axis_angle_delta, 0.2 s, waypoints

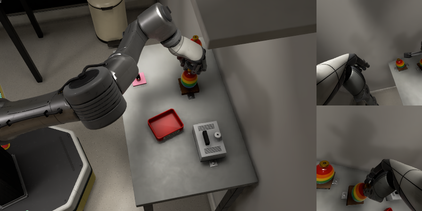R 723 -266 112, 1 1 -100, 71 -71 0, 11, tips 16 36 134, 25 63 135, 6 64 134, -11 45 62. L 675 4 312, 0 0 -100, -100 0 0, 104, tips 9 10 133, 25 -112 135, 7 -113 135, -11 -113 131. Base. Camera 338 -782 969, 23 45 -87, 88 -47 -1

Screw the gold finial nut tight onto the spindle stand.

right position: 0.1 -0.1 0.0; rotation: -0.03 0.02 -1.00 31.5; gripper: 0.0; thumb: 0.0 1.5 -0.5; index: -0.2 -0.8 -0.2; middle: 0.0 -0.6 -0.3; ring: 0.0 0.0 -0.1
left position: 0.0 0.0 0.0
base: 0.0 0.0 0.0
